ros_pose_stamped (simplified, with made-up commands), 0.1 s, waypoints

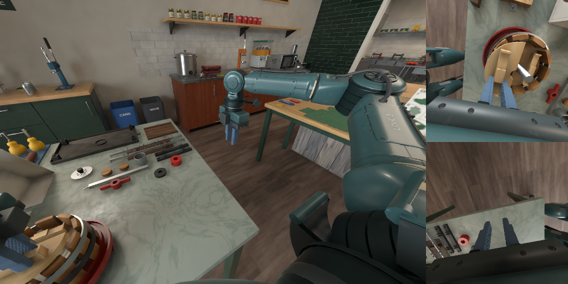R 462 -337 229, -1 0 -100, -100 0 1, 25. L 372 212 196, 0 0 -100, 100 -1 0, 15. Base. Camera 105 -45 528, 71 -42 -57, -51 -86 0
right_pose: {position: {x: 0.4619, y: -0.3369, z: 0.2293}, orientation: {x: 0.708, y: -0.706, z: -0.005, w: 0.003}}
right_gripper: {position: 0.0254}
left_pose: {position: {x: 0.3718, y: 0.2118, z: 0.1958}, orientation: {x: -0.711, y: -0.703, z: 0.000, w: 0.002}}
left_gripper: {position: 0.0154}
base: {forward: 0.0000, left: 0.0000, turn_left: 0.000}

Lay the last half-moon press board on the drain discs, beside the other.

right_pose: {position: {x: 0.4623, y: -0.3371, z: 0.2287}, orientation: {x: 0.708, y: -0.706, z: -0.003, w: 0.007}}
left_pose: {position: {x: 0.3838, y: 0.2163, z: 0.1928}, orientation: {x: -0.709, y: -0.705, z: -0.001, w: 0.002}}
left_gripper: {position: 0.0000}
base: {forward: 0.0000, left: -0.0002, turn_left: 0.000}
